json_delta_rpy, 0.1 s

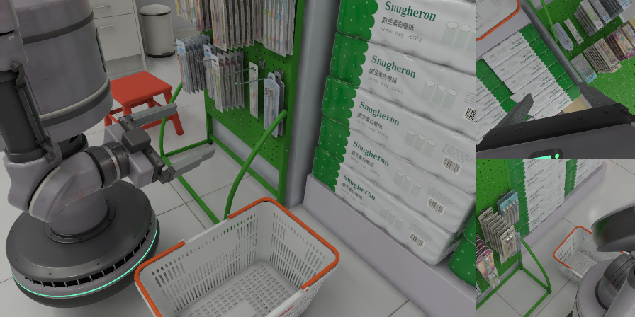R 224 -347 679, 97 21 -7, -17 90 40, 110. Camera -4 -866 1023, 44 67 -59, 83 -55 0

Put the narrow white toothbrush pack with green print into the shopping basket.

{"arm": {"position": {"x": -0.1, "y": 0.1, "z": 0.0}}}
